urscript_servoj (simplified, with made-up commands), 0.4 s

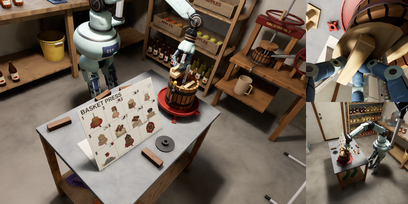R joints -10 48 62 -25 66 19, 654 17 1015, 8 -36 -93, 100 3 8, 13, tips 0 -26 147, 9 5 144, -6 5 145. Torso joints 314. Base. Camera 1146 -897 1634, -42 62 -66, 74 66 15
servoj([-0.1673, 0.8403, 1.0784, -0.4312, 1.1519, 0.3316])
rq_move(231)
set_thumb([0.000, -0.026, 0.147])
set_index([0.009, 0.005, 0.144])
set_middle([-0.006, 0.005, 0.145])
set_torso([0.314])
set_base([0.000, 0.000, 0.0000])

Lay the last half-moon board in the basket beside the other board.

servoj([-0.1785, 0.8830, 1.0313, -0.4311, 1.1546, 0.3403])
rq_move(255)
set_thumb([0.000, -0.011, 0.141])
set_index([0.009, -0.001, 0.142])
set_middle([-0.003, -0.006, 0.140])
